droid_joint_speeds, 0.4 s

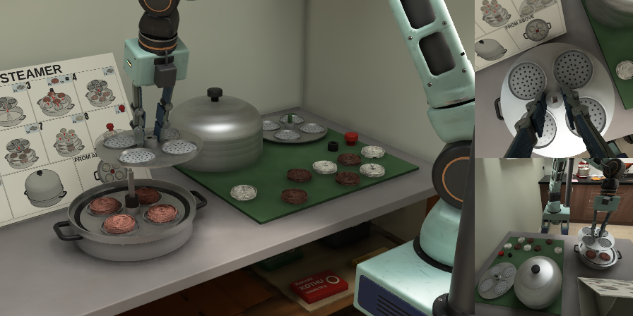R joints -26 21 14 90 -20 59 53, 514 289 198, 30 -3 -95, -10 -99 0, 27. Torso joints 212. Base. Camera -507 824 636, 75 -54 -40, -58 -81 0

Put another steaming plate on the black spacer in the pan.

[-0.16, 0.18, 0.00, -0.17, -0.08, 0.03, 0.18, 0.86, 0.000, 0.000, 0.000, 0.000]
